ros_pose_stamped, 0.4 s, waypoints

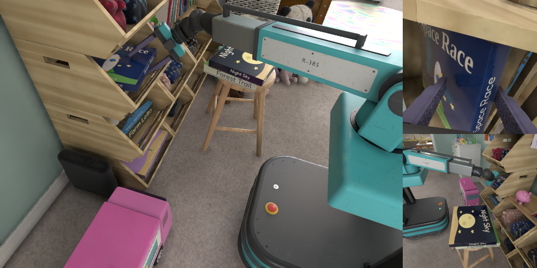R 833 -172 582, 68 44 -58, -60 -11 -79, 80. Camera 349 596 1157, 18 -66 -73, -94 -34 7
pose: {position: {x: 0.8332, y: -0.1723, z: 0.5825}, orientation: {x: -0.725, y: 0.515, z: -0.170, w: 0.424}}
gripper: {position: 0.0799}

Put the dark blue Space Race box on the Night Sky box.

pose: {position: {x: 0.8332, y: -0.1723, z: 0.6025}, orientation: {x: -0.699, y: 0.484, z: -0.221, w: 0.477}}
